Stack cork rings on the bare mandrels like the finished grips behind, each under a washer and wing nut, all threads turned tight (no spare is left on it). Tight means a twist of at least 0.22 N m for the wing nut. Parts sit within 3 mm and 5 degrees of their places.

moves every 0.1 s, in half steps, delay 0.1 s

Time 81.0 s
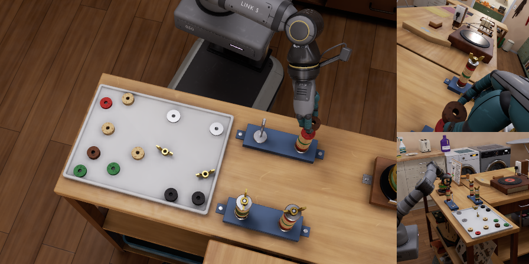C566 R559736360534593487465499406017t513518605i513559605m506536556e488703440

R496502498502500498500
R494508497504500498500
R494516497504500498500
R496524500t502505499
R498534502
R498540502t501504499i500497499
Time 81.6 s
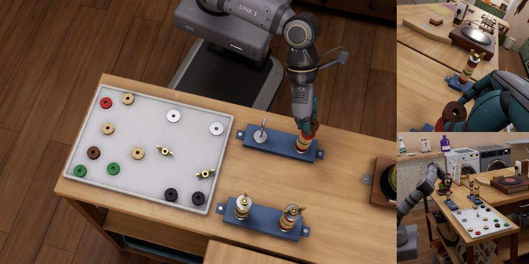C566 R558739360535593488465502406017t513518604i513559605m506536556e487704439

R498536500t499501500i500499500
R498526500t499499500i500501500
Rt499498500i500501500
Rt499498500i500502500
Rt500497500i500503500
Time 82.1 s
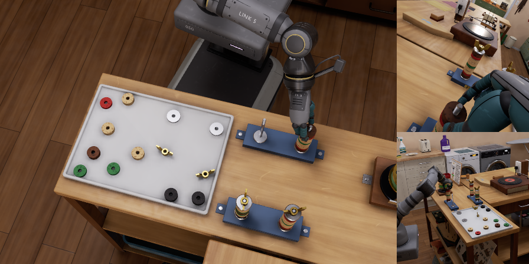C566 R558746360535593488465502406019t513516604i513560605m506536556e486705439

Rt500496500i500504500
Ri500504500m500500503
Rt500498500m500500504
R486500500m500500505
R466504500e475506507
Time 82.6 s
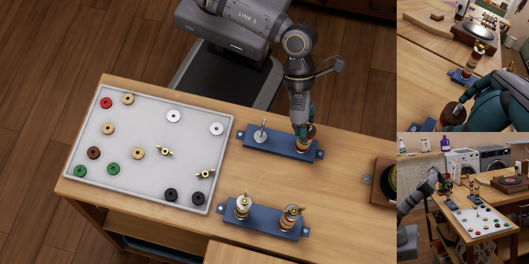C566 R558746360535593488465502406025t513513604i513565605m506536560e486705439

R442508493500508500500m500500502e466506512
R423512483500518500500t500501500i500499500e468506514
R410518474500530500500m500500501
R401522469500538500500
R395524464500544500500
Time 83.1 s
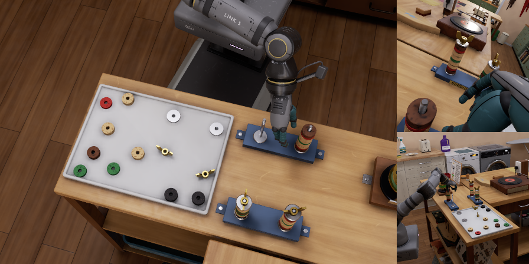C566 R544748357533593484454502411024t513513604i513565605m506536562e480706442

R396524462500546500500
R396526460498546502500e494508495
R398526460498546502500e497512492
R400526460498546502500e500516486
R400526460500546500500e506518483
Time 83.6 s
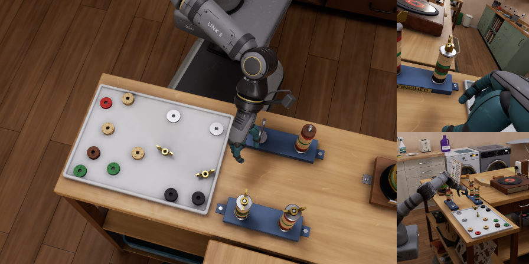C566 R518755347524593472423501436024t513514604i513564605m506536562e479707442

R400528460500546500500e508522479
R400528458500546502500e511528473
R400528458498546502500
R400530458498546502500
R404530461498542502500
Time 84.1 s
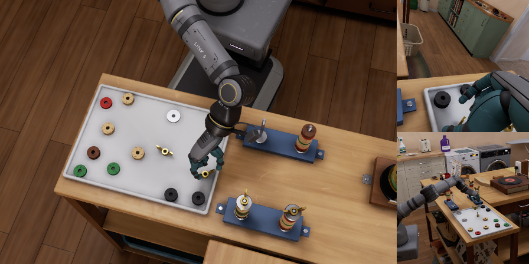C566 R497761338514593466407501464024t513514604i513564605m506536562e481714436

R412530464500536502500
R429526470500524500500
R446522478
R467514486
R483506494
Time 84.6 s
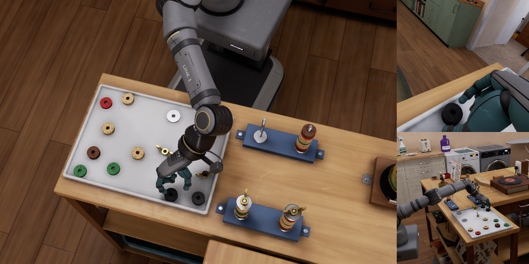C566 R480767331506593464401501484024t513514604i513564605m506536562e484721431

hold
hold
hold
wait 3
R502498502
hold
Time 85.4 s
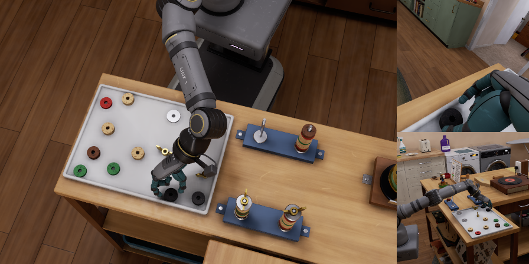C566 R479768330506593464401500484024t513514604i513564605m506536562e484721431

hold
hold
R498514500500502502500t500504500i500497500
R498526500
R498528500t500502500i500499500
R498518502i499500500
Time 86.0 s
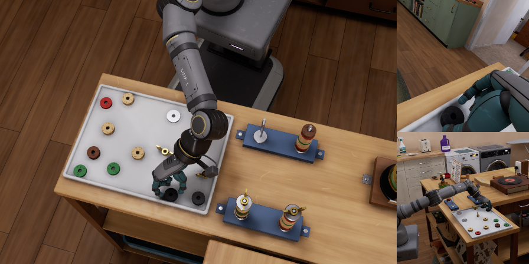C566 R479771330505593464401499485020t513517605i513562605m506536562e485722430

Rt500504499i500496499m500500499
Rt500502500i500498500m499500500
hold
Rt500504500i500496500m500500499
Rm500500497
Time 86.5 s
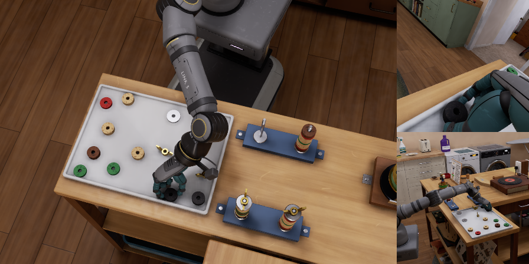C566 R479772330505593464401499485017t513518604i513560605m505536562e484722430

hold
Rt500504499m500500497
Rt500505499i500496499
R504492502
R509480507e495494506
R522464517500496500500
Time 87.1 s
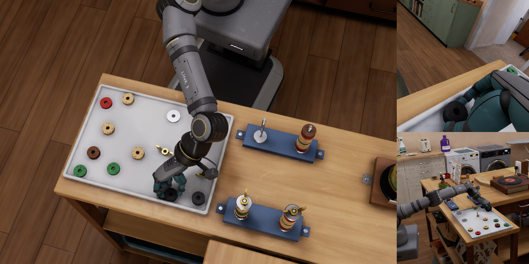C566 R479771330505593464401499485016t513519604i512559605m505536558e484722430

R535450528500490500500
R554440540500478500500
R567434550500468498500
R576434555500462498500e472444551
R582438558500460500500e476450552
